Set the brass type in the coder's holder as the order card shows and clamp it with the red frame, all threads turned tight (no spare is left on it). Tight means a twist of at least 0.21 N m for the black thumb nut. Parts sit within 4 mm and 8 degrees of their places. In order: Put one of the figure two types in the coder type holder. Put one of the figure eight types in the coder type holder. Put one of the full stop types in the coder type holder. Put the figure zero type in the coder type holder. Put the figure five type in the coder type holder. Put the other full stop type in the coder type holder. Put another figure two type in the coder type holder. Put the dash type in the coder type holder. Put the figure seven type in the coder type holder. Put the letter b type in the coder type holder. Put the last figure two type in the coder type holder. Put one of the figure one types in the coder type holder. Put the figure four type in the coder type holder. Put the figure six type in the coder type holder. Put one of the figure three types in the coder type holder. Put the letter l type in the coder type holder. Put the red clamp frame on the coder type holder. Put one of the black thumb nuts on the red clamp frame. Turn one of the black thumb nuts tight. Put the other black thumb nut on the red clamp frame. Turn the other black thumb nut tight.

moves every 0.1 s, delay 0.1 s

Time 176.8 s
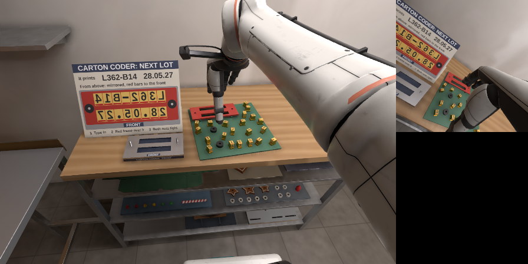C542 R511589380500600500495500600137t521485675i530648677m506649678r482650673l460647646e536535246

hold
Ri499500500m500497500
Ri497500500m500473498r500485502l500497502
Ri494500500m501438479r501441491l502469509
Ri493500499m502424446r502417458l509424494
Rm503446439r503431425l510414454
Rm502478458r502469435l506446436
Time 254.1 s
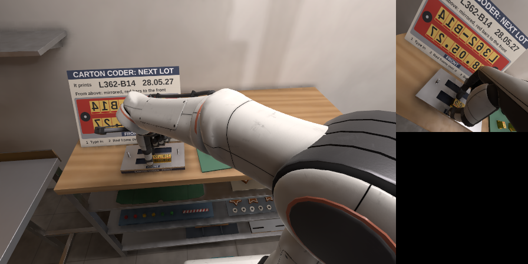C542 R456637368502600490493510599027t533523677i530581678m509562605r486557594l469556587e527534269

Rt497507500i500501500
Rt496511501i500499501
Rt497508500i500498500
Ri500498500
hold
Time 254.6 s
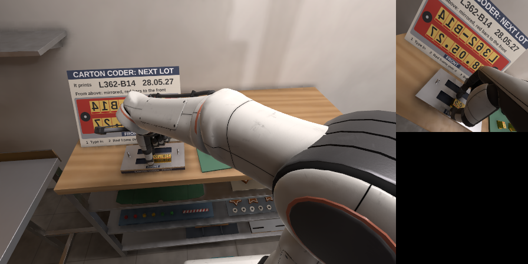C542 R456637368502600490493510599018t529532677i530580678m509562605r486557594l469556587e527534269

Rt500501500
hold
Ri500501500
R501498499
R501490499
R503480500
R516476501501504500500
R532479501501507500500
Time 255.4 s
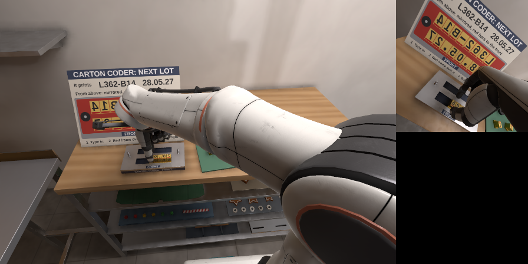C542 R459630368502600491496509600018t529533677i530581678m509562605r486557594l469556587e529534266

R543485501500510500500
R549491501500512500500
R551495502500512499500
R552497502501513499500
R552498502501514499500
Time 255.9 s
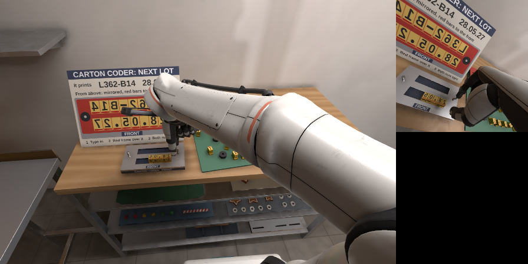C542 R481625369499600492514508599018t529533677i530581678m509562605r486557594l469556587e536534258

R552498502500514499500
R551499502500514498500
R551500502501515498500
R551499502501515498500
R552500501500516498500
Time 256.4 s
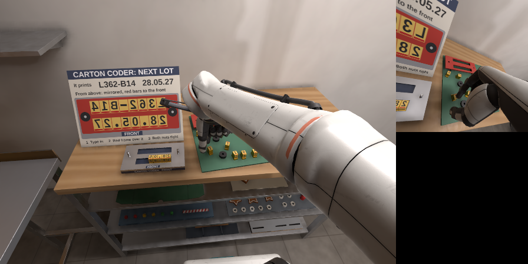C542 R512625370496600494543507590018t529533677i530581678m509562605r486557594l469556587e538535247

R552501502501516498500
R551501502501516498500
R552502502500516498500
R551503502500515498500
R552504502501514498500
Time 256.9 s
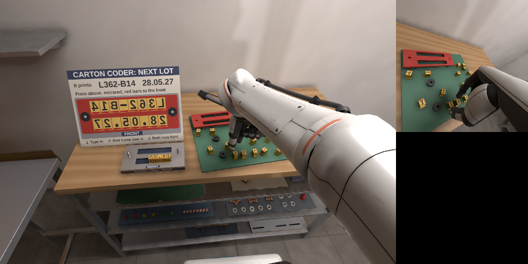C542 R540625371495600495568507573018t529533677i530581678m509562605r486557594l469556587e534535246

R551504502501513498500
R551505502501514498500
R550505502500513498500
R550506502500512497500
R547506502501511497500
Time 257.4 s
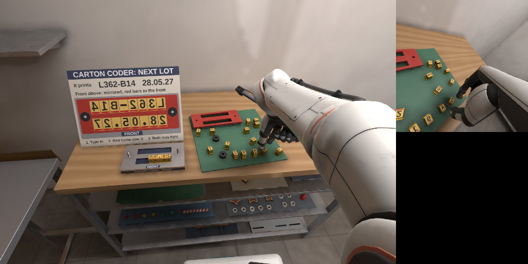C542 R565628372495600497582506557018t529533677i530581678m509562605r486557594l469556587e531534251

R538505502501509498500
R526504501500507498500
R513502500
R504501500
hold
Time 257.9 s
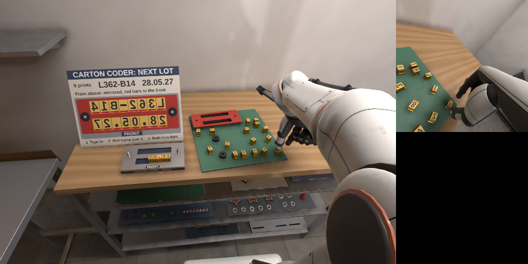C542 R579630372496600498589504546018t529533677i530581678m509562605r486557594l469556587e531534258

hold
hold
hold
R499500500
hold
R499500500
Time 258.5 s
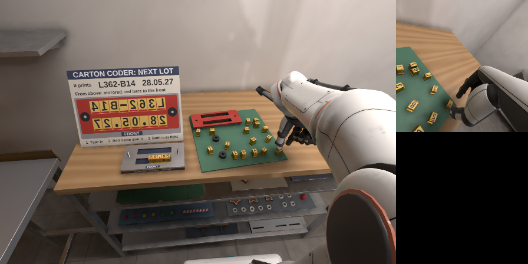C542 R579630372497600498589504546018t529533677i530581678m509562605r486557594l469556587e532534258

hold
hold
hold
R499504502
R499509504501500501500
R499514503
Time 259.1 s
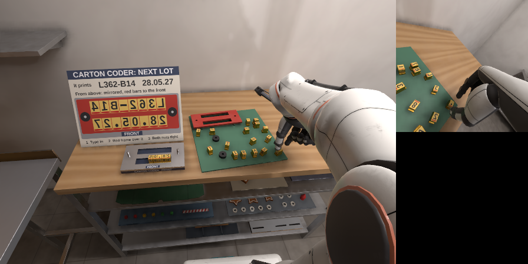C542 R579631373497600498589504546018t529533677i530581678m509562605r486557594l469556587e532534259

R500516501
R501515500
R502511500
R501505500
hold
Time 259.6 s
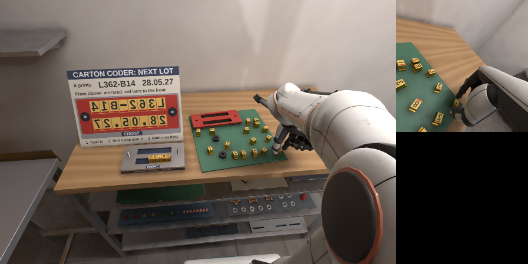C542 R579639374496600499589504546018t529533677i530581678m509562605r486557594l469556587e533534262

hold
R500500499
hold
Rt500506500i500489496
hold
hold
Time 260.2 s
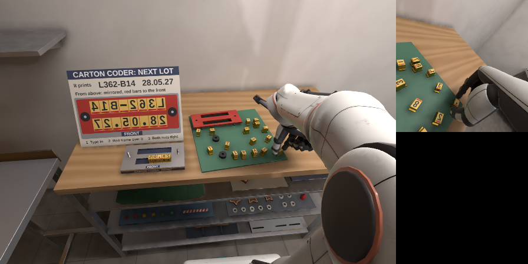C542 R579639374496600499589504546015t529534677i530578677m509562605r486557594l469556587e533534262

Rt499505500i499494498
Rt498508499i498491497
Rt498510498i498490496
Rt499512497i499488495
Rt500513497i499487494
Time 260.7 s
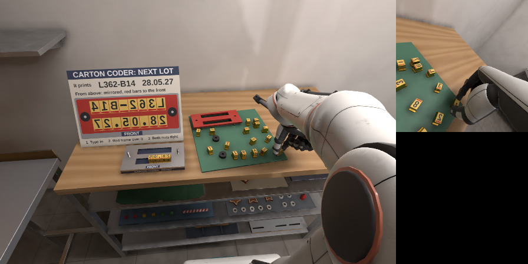C542 R579639374496600499589504546010t528536678i528573675m509562605r486557594l469556587e533534262

Rt503513498i500487494
hold
hold
R500489500
R499476500
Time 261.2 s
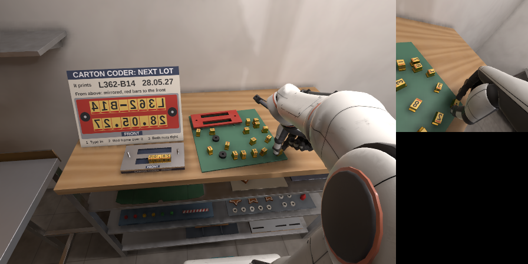C542 R579639374496600499589504546010t528536678i530572675m509562605r486557594l469556587e532534262

R490465500500498500500
R479460499500495501500
R465468498499492501500
R454478498498489502500
R447486498498487502500
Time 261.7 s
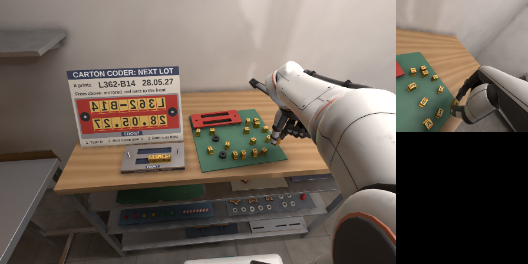C542 R568621374496600498584504554010t529536678i530572675m509562605r486557594l469556587e531534252

R447490497499487502500
R446493497499486503500
R445495497498486503500
R445497497498485503500
R446498497498484503500
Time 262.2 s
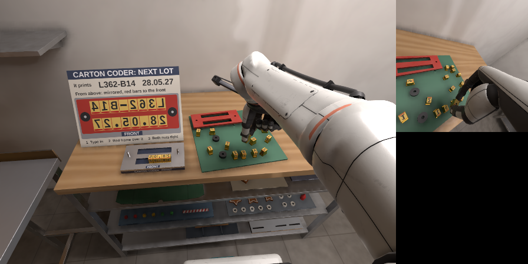C542 R538617372495600495568507573010t529536678i530572675m509562605r486557594l469556587e535535247

R446498497498484503500
R445499498498484503500
R445500498498484503500
R446502497498483503500
R445504497498484503500
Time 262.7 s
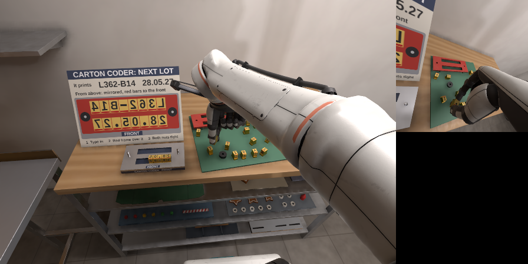C542 R508617371496599489543511590010t529536678i530572675m509562605r486557594l469556587e537534251

R446505498498485503500
R446508497498485503500
R446509497498486502500
R446510497498486502500
R446511498498486502500
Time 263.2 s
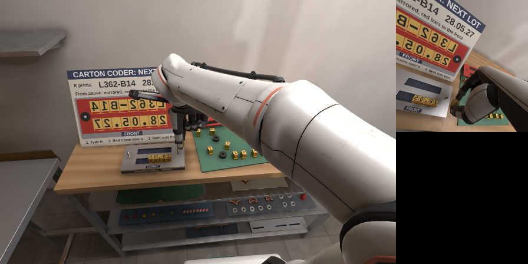C542 R479620370498599484516516598010t529536678i530572675m509562605r486557594l469556587e533534262

R449513498498488502500
R450513497498489502500
R459511497498491502500
R472508498499493502500
R486504499
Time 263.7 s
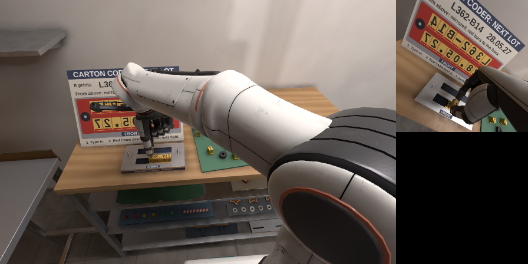C542 R454627368502598480495520598010t529536678i530572675m509562605r486557594l469556587e524535272

hold
hold
hold
R501500500500500501500
hold
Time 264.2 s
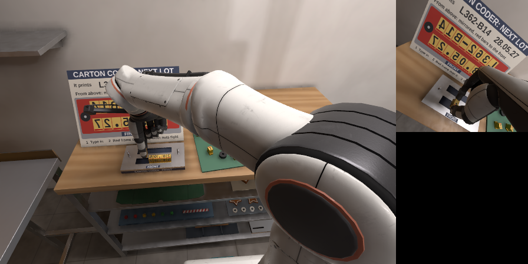C542 R451628368501598481493519598010t529536678i530572675m509562605r486557594l469556587e524535273

R501503500498499499500
R500507500497499498500
R500512500
R500514499
R501513499
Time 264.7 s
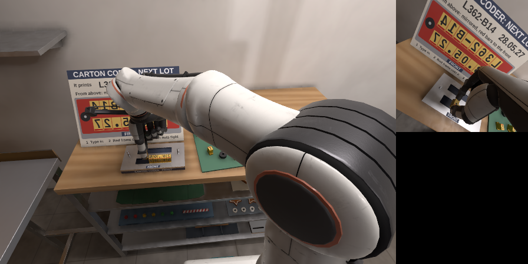C542 R451631369502597478493522597010t529536678i530572675m509562605r486557594l469556587e522535275

R501509499
R501505500
R501501501
R501499501
R501499502
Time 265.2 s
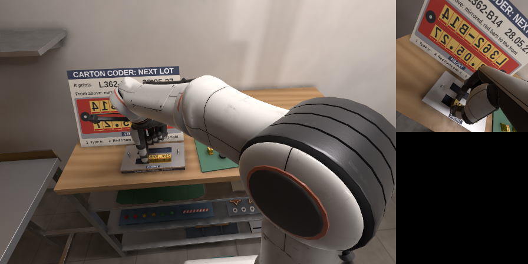C542 R451636369502597478493522597010t529536678i530572675m509562605r486557594l469556587e521535276

R502500501502500500500
R503500499504500501500
R503500497506500501500
R503500496507500500500
R502500496506500500500
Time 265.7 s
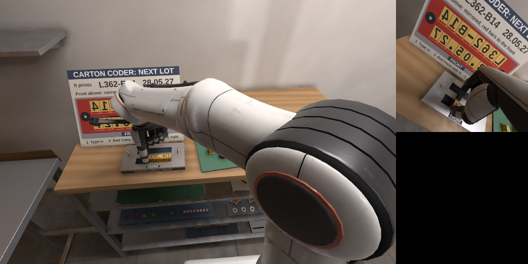C542 R451637368502599484493516598010t529535678i530571675m509562605r486557594l469556587e523535273

R501500497505500501500
R501500498
hold
hold
hold
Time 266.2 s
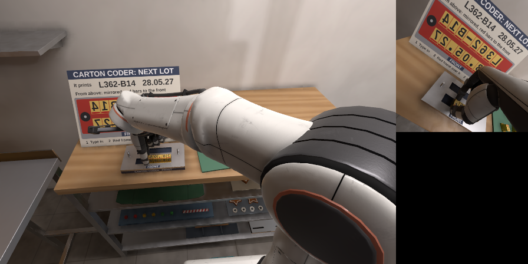C542 R451637368501599490493510599010t529535678i530571675m509562605r486557594l469556587e525534271

hold
R503499499
hold
hold
hold
Rt503490500i500510503
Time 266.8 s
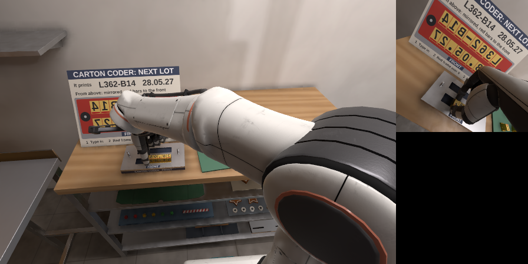C542 R452637368501599490493511599010t530535678i530571675m509562605r486557594l469556587e525534271

Rt504485499
Rt505481498i500510502
Rt500496499i500505501
Rt496508500i500501500
Rt495512500i500499500
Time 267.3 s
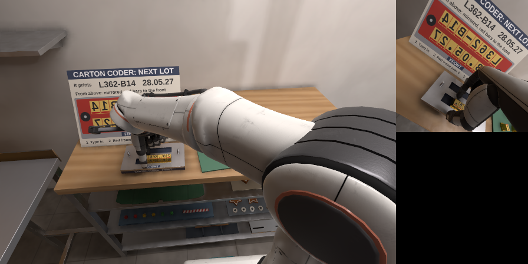C542 R452637368501599490493511599030t533521677i530582678m509562605r486557594l469556587e525534271

Rt497509500
hold
hold
Rt500501500
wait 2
R501489500
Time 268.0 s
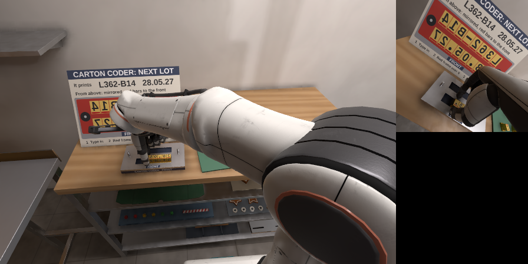C542 R452637368501599490493511599018t529532677i529581678m509562605r486557594l469556587e525534271

R504480500500501500500
R517476500501503500500
R533478501501506500500
R544484502500508500500
R549492503500509500500
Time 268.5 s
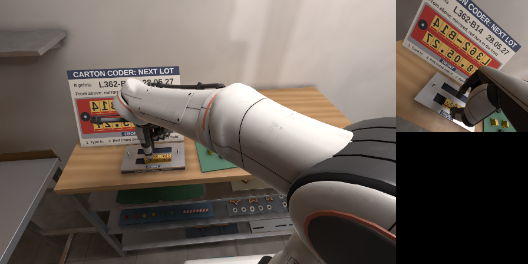C542 R462627368500600491499509600018t529533677i530581678m509562605r486557594l469556587e532534264

R551496503501510499500
R552497502501511499500
R551498502500512499500
R552499503500512498500
R552499503501512498500
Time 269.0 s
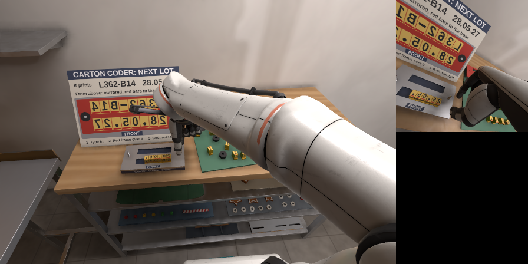C542 R486625370497600492517509598018t529533677i530581678m509562605r486557594l469556587e537534255

R551499502501513499500
R552500502501513498500
R552501503501513498500
R553502503501513498500
R551502503501513498500
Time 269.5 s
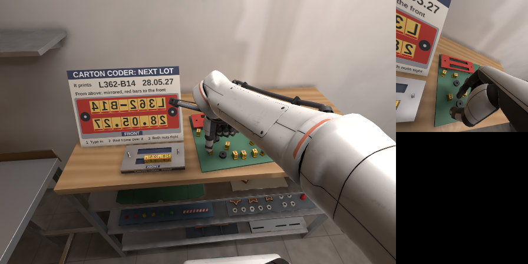C542 R514625371496600494540507591018t529533677i530581678m509562605r486557594l469556587e538535246

R551503503501512498500
R552504503501512498500
R553505503501512498500
R552506503501511497500
R550506503501510497500
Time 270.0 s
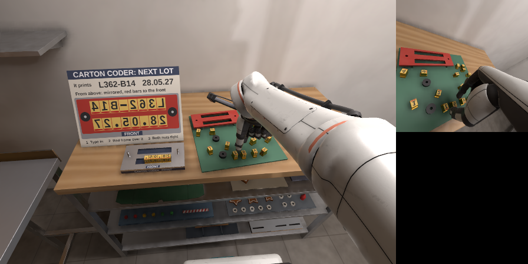C542 R542627372495600496560506580018t529533677i530581678m509562605r486557594l469556587e533535246

R548506503501510498500
R539505502500508498500
R527505501500505498500
R514503500
hold
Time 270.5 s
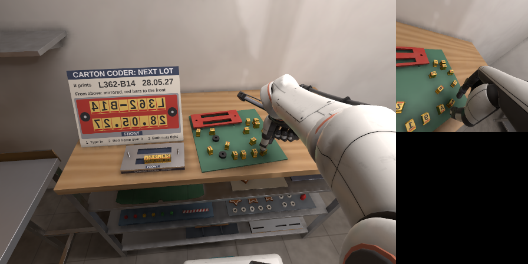C542 R565630373496600497572505569018t529533677i530581678m509562605r486557594l469556587e531534251

hold
hold
hold
hold
hold
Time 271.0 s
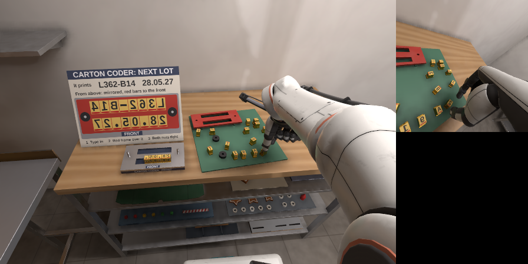C542 R566630373497600497572504569018t529533677i530581678m509562605r486557594l469556587e531534251

R499500501
hold
hold
hold
R499504501
R498509503
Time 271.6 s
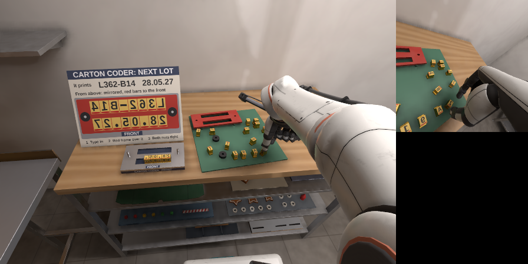C542 R565630374497600497572504569018t529533677i530581678m509562605r486557594l469556587e531534252

R498514502
R499515501
R501514501
R501511501
R501506500
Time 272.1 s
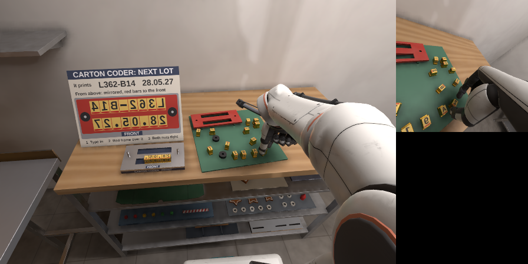C542 R565638375497600497572504569018t529533677i530581678m509562605r486557594l469556587e532534256

hold
hold
R500500500
Rt500506500i500489497
hold
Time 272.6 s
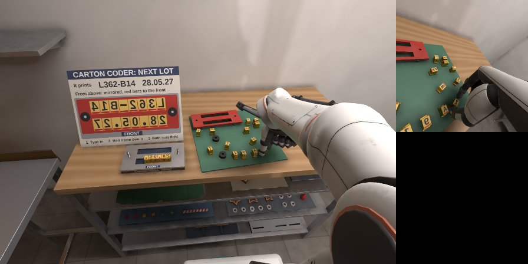C542 R565639375497600497572504569018t529533677i530581677m509562605r486557594l469556587e532534256

Rt500506500
Rt499507500i500494498
Rt499510499i499492496
Rt499512498i499490495
Rt499513497i498489495
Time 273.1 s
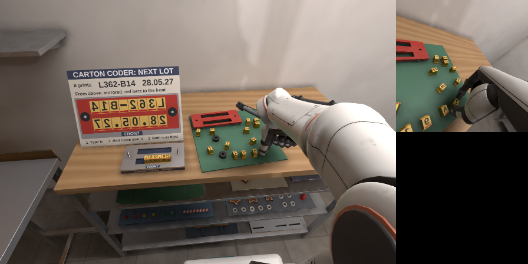C542 R565639375497600497572504569010t528537678i530573676m509562605r486557594l469556587e532534256

Rt501513497i499487494
Rt504512497
hold
hold
R500488499
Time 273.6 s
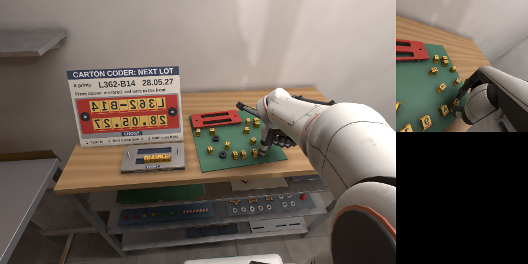C542 R565639375497600497572504569010t529537677i530573675m509562605r486557594l469556587e532534256

R498477499
R487469499500498501500
R474470499499495501500
R460477498499492501500
R451488497498490502500
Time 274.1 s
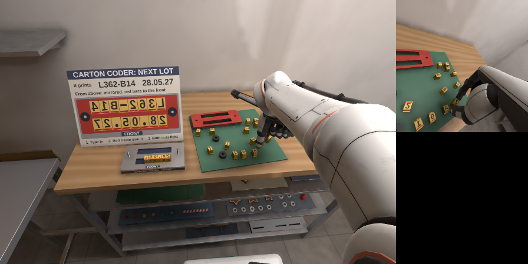C542 R557626375497600497568504573010t530537677i530573675m509562605r486557594l469556587e531534250

R448493497498489502500
R448495497498488502500
R446497496498487503500
R447498497498487503500
R447499497498487503500
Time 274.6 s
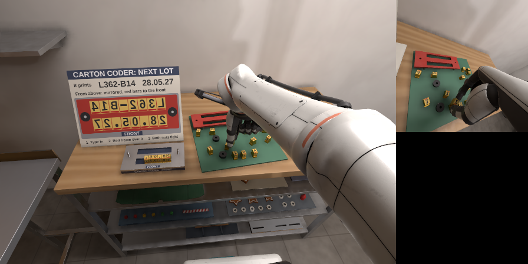C542 R525623373496600493549508587010t530536677i530573675m509562605r486557594l469556587e536535247

R446499497497486503500
R447499497497486502500
R448501497498486502500
R446501496498485503500
R446502496498486503500
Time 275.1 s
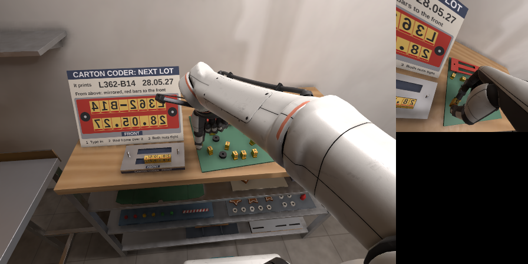C542 R499623371497599488527512596010t530536677i530573675m509562605r486557594l469556587e537534252

R446503497498487502500
R447504497498487502500
R447504497498488502500
R447505497498488502500
R447506497497488502500
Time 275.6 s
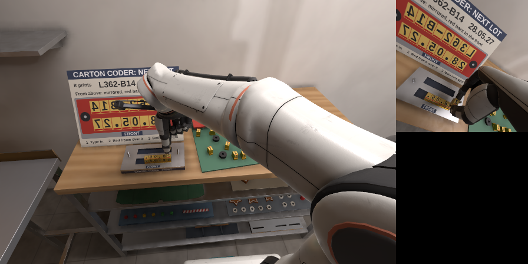C542 R467625370500599484501516599010t530536677i530573675m509562605r486557594l469556587e530534266

R450506497498490502500
R459506497498492502500
R473504498499494502500
R486502499
hold
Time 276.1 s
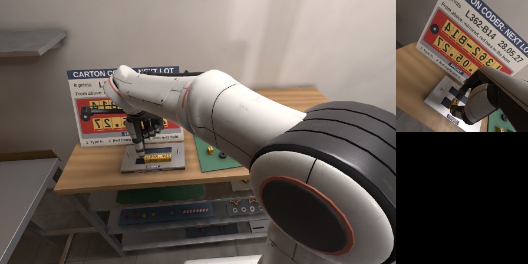C542 R448628368502598481487519597010t530536677i530573675m509562605r486557594l469556587e523535274

hold
hold
hold
hold
R502498500
hold
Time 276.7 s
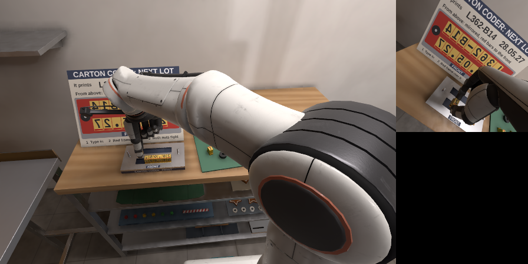C542 R447628368501598481487519597010t530536677i530573675m509562605r486557594l469556587e523535274

hold
hold
R500503499499497499500
R500507499499495498500
R500512499
R501515498500499500500
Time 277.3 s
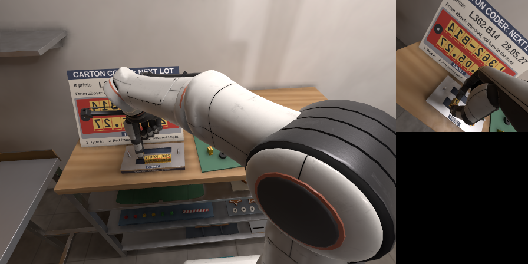C542 R448630368503598480484520597010t530536677i530573675m509562605r486557594l469556587e522535275

R501513499
R501508500
R501505500
R501502500
R501500501
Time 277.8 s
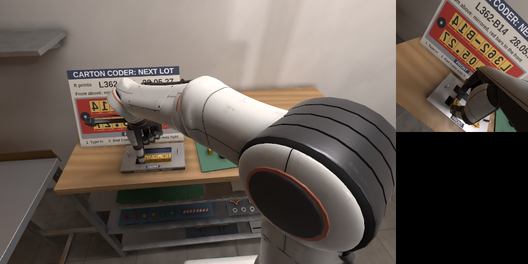C542 R447636368504598480483520596010t530536677i530573675m509562605r486557594l469556587e521535276

R501499502
R502500501502500500500
R503500499504500500500
R503501497506500501500
R503501496507500501500
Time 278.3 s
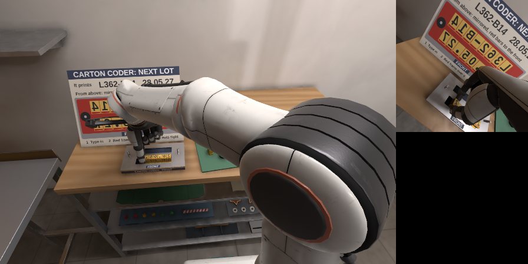C542 R448636369504598482483518597010t530535678i530571675m509562605r486557594l469556587e521535275

R502500496507500500500
R501499497505499500500
R501499498
hold
hold
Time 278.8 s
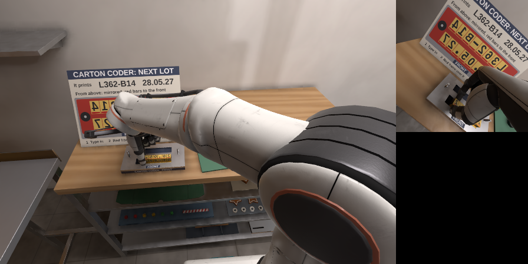C542 R448637368503600492482508598010t530535678i530571675m509562605r486557594l469556587e524534271

Rt502493500i500510503
Rt503490500
Rt504487499i500509502
Rt500497500i500505501
Rt497505500i500500501
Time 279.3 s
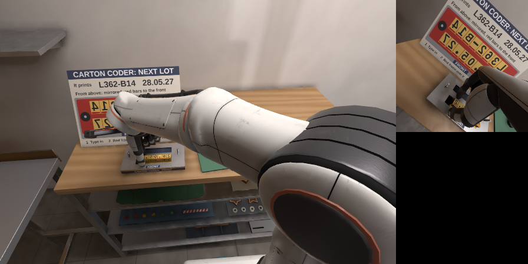C542 R448637368503600492482509598026t534525677i530581677m509562605r486557594l469556587e524534271

Rt496508500
Rt497506500
hold
hold
hold
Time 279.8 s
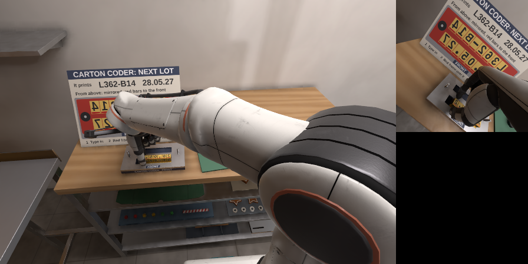C542 R448637368503600492482509598018t529533677i530581678m509562605r486557594l469556587e524534271

hold
R501488499
R504478501
R518475508501501500500
R534480516500502500500
R544485522500503501500
